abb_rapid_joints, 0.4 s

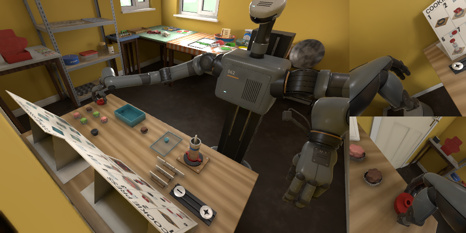R joints 17 59 5 58 28 -66 47, 499 -769 21, 0 1 -100, 39 -92 -1, 52, tips 16 11 124, 26 79 125, 6 80 125, -13 40 67. L joints 121 112 -112 121 -101 61 -132, 500 316 223, 6 1 -100, -98 -21 -6, 60, tips 17 -8 124, 27 -85 124, 6 -84 125, -13 -40 67. Torso joints 573. Base. Camera 893 229 647, -60 -51 -62, -66 75 2
T_ROB_R: MoveAbsJ [17.2,59.4,5.2,58.0,28.0,-66.4,47.1], vmax, fine, tool0;
T_ROB_R: g_MoveTo 51.9;
T_ROB_R: Set_thumb [16.3,11.1,124.0];
T_ROB_R: Set_index [26.4,78.8,125.2];
T_ROB_R: Set_middle [5.6,80.2,125.0];
T_ROB_R: Set_ring [-13.1,40.0,66.8];
T_ROB_L: MoveAbsJ [121.0,112.2,-111.7,121.3,-100.7,61.3,-132.3], vmax, fine, tool0;
T_ROB_L: g_MoveTo 59.7;
T_ROB_L: Set_thumb [16.8,-8.4,123.6];
T_ROB_L: Set_index [27.0,-84.8,124.5];
T_ROB_L: Set_middle [5.6,-84.4,124.7];
T_ROB_L: Set_ring [-13.1,-40.4,66.7];
Set_torso [573.4];
Set_base [0.0,0.0,0.0];

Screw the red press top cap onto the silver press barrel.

T_ROB_R: MoveAbsJ [17.2,59.7,5.4,58.4,28.1,-66.9,47.1], vmax, fine, tool0;
T_ROB_R: g_MoveTo 35.0;
T_ROB_R: Set_thumb [18.0,31.4,121.6];
T_ROB_R: Set_index [25.4,70.9,123.8];
T_ROB_R: Set_middle [5.6,70.0,122.8];
T_ROB_R: Set_ring [-13.1,40.0,63.8];
T_ROB_L: g_MoveTo 60.1;
T_ROB_L: Set_thumb [16.7,-8.5,123.6];
T_ROB_L: Set_index [27.2,-84.9,124.8];
T_ROB_L: Set_middle [5.6,-84.6,124.7];
T_ROB_L: Set_ring [-13.2,-40.4,66.8];
